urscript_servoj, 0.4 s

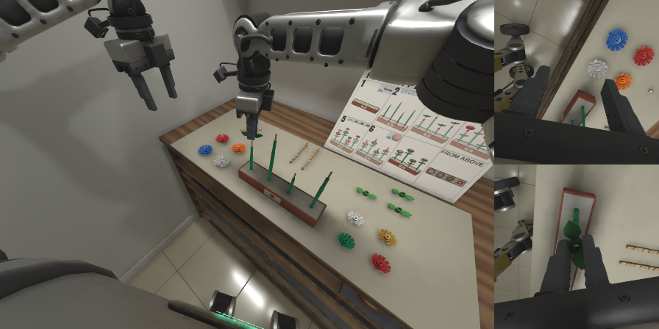R joints 107 -11 -105 56 -66 85 -26, 473 101 198, 0 0 -100, 100 -1 0, 15. L joints 108 60 -87 95 -79 107 -63, 440 320 281, 0 0 -100, 98 -17 0, 58. Torso joints 436. Base. Camera 117 20 468, 65 17 -74, 26 -97 0
servoj([1.8596, -0.1885, -1.8384, 0.9792, -1.1546, 1.4780, -0.4531]) # right
rq_move(221) # right
servoj([1.8788, 1.0463, -1.5204, 1.6571, -1.3808, 1.8676, -1.1010]) # left
rq_move(119) # left
set_torso([0.436])
set_base([0.000, 0.000, 0.0000])

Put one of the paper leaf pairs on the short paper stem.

servoj([1.8501, -0.1872, -1.8433, 0.9829, -1.1605, 1.4676, -0.4516]) # right
rq_move(232) # right
set_base([0.000, 0.000, 0.0002])
